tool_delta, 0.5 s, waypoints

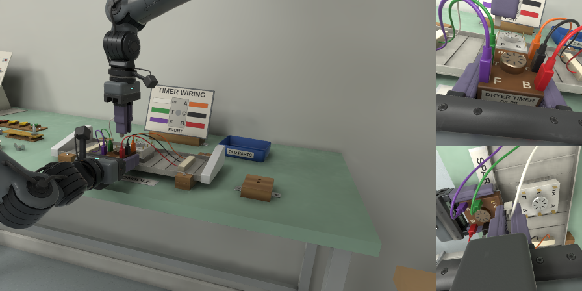R -236 210 770, 0 100 0, 25 0 97, 11. L -228 279 730, 26 7 96, 97 0 -26, 62. Base. Camera 309, 2 30 95, 100 -7 0

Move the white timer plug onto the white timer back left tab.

R499573513499500500489 L501500500499500500490 B500500500
